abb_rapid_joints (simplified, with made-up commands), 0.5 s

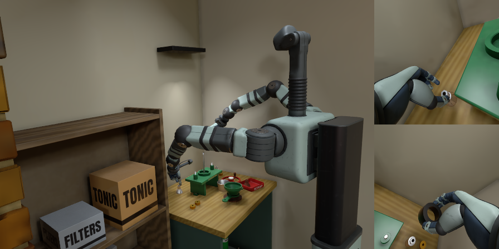R joints 126 15 27 76 15 -15 -9, 668 -133 242, -1 27 -96, 100 1 -1, 45, tips 13 12 104, 20 69 106, 4 70 106, -8 37 47. L joints 95 21 43 62 11 -10 -40, 661 126 61, -7 -27 -96, -97 26 0, 19, tips 13 -17 104, 13 -61 105, 5 -37 62, -8 -34 55. Torso joints 759. Base. Camera -462 957 639, 76 -62 -18, -64 -77 -5
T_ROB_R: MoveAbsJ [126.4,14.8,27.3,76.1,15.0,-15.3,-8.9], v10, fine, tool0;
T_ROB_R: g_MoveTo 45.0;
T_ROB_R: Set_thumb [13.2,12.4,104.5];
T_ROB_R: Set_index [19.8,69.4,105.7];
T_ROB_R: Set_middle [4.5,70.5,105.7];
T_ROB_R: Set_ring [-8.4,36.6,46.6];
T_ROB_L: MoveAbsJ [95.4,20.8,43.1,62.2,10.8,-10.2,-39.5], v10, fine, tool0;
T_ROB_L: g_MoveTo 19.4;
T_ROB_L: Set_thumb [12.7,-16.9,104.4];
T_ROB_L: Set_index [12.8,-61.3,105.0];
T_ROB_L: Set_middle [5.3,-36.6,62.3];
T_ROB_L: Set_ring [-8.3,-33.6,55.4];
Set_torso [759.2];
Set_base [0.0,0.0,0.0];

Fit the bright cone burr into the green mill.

T_ROB_R: MoveAbsJ [126.5,14.7,27.1,76.2,14.8,-15.2,-8.8], v10, fine, tool0;
T_ROB_R: g_MoveTo 30.0;
T_ROB_R: Set_thumb [14.2,33.4,99.5];
T_ROB_R: Set_index [18.8,54.4,103.7];
T_ROB_R: Set_middle [4.4,62.4,103.7];
T_ROB_R: Set_ring [-8.3,36.2,46.6];
T_ROB_L: MoveAbsJ [91.9,21.2,45.3,60.5,10.9,-9.3,-42.2], v50, fine, tool0;
T_ROB_L: g_MoveTo 19.7;
T_ROB_L: Set_thumb [12.1,-16.1,104.6];
T_ROB_L: Set_index [12.7,-61.1,105.0];
T_ROB_L: Set_middle [5.3,-36.6,62.4];
T_ROB_L: Set_ring [-8.3,-33.6,55.5];
